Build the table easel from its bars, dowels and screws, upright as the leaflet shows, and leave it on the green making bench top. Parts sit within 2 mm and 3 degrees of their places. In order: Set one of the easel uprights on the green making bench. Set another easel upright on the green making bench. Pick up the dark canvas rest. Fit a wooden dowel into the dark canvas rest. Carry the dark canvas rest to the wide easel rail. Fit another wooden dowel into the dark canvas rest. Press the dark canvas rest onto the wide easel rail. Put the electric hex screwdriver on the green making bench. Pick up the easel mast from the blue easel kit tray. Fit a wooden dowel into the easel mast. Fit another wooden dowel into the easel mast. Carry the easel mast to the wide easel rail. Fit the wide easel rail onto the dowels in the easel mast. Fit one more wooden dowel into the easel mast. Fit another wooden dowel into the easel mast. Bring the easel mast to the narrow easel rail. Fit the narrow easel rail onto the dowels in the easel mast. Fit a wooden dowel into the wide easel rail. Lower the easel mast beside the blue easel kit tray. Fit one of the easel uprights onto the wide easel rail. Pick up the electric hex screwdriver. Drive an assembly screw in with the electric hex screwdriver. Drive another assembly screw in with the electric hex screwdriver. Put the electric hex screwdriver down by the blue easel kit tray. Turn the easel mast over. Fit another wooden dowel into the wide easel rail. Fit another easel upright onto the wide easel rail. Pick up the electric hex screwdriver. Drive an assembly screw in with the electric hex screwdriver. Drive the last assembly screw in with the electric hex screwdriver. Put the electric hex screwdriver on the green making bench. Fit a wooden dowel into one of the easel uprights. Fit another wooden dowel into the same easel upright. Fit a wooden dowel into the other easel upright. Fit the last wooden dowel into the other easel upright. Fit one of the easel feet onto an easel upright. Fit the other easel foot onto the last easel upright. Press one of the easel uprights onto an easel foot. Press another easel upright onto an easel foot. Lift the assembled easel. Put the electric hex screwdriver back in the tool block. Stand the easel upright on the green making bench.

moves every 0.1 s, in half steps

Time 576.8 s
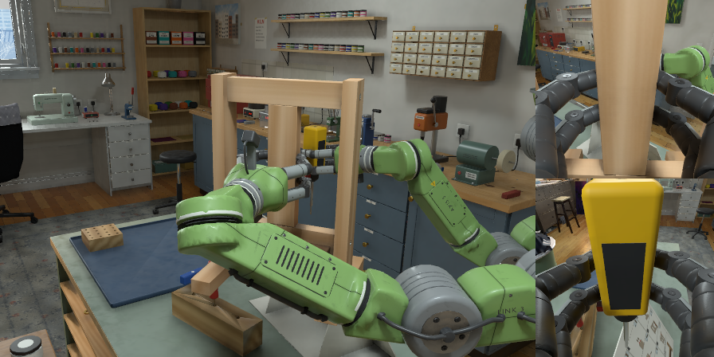C516 R531567533429517569570500572034t519475645i518525645m482525645r482475645e632610487 L509550446537495593593501463042t519531643i518472644m482473644r482531645e558582389

B502504498
B502504498
B502504498
B503505498
B503505498
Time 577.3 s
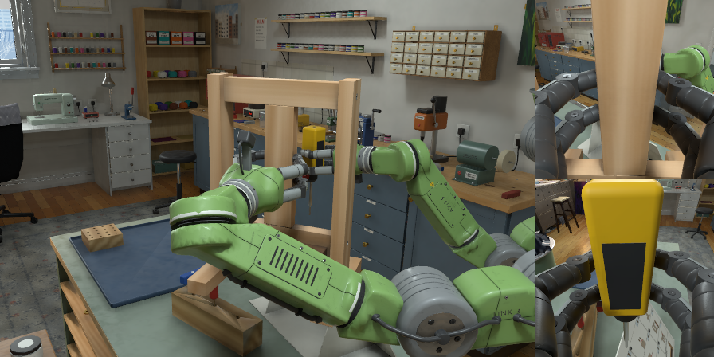C516 R530567532430517569570500571034t519475645i518525645m482525645r482475645e631610486 L508550445538495592592501462042t519531643i518472644m482473644r482531645e557582387

B503505498
B502504498
B503505498
B503505498
B503505497
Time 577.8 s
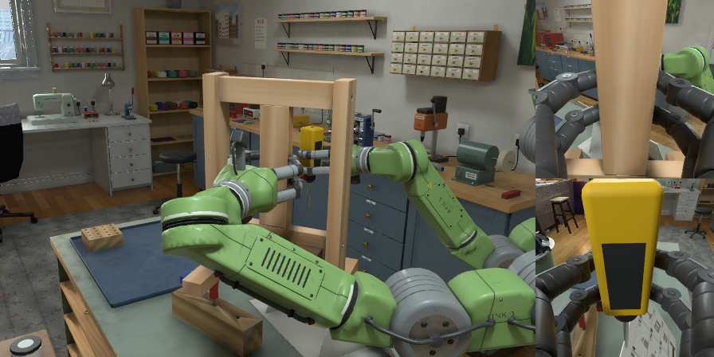C516 R529567531430517570571500571034t519475645i518525645m482525645r482475645e629610484 L506550444539495592592501461042t519531643i518472644m482473644r482531645e554582386

B502504497
B503505498
B503505498
B503505498
B502504497
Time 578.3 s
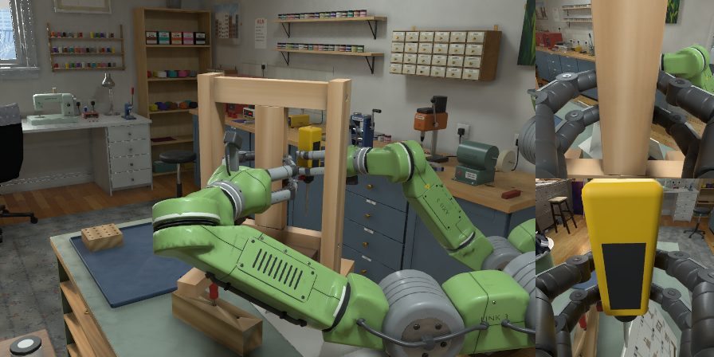C516 R528567530431517570571500570034t519475645i518525645m482525645r482475645e628610482 L504550443540495592592501460042t519531643i518472644m482473644r482531645e552582385

B502504498
B502504498
B503505498
B503504498
B502504498
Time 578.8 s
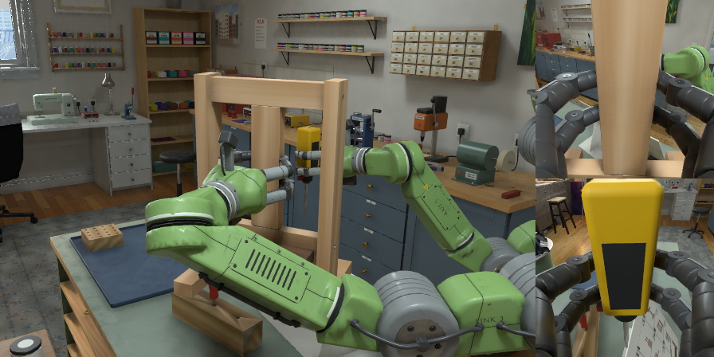C516 R527567529432517571572500569034t519475645i518525645m482525645r482475645e626610480 L502550442540495591592501460042t519531643i518472644m482473644r482531645e550582384

B502504498
B502504498
B502503499
B501502499
B501502499
